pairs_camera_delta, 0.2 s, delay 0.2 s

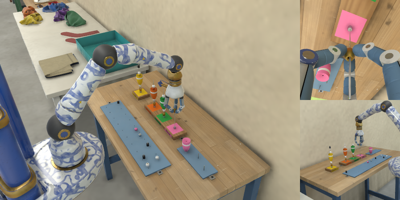R 122 47 1397, 5 82 57, 95 -21 23, 10, tips 0 -14 146, 11 7 146, -11 6 146. Base. Camera 979, -5 -82 -57

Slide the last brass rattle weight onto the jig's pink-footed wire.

position x=+1 y=+9 z=+7 rotation rx=+0.1 ry=+0.1 rz=-0.2 grip=+5 thumb thumb_x=+0 thumb_y=-3 thumb_z=+0 index index_x=+2 index_y=+1 index_z=+1 middle middle_x=-3 middle_y=+2 middle_z=+0 | base forward=+0 left=+0 turn_left=+0.0
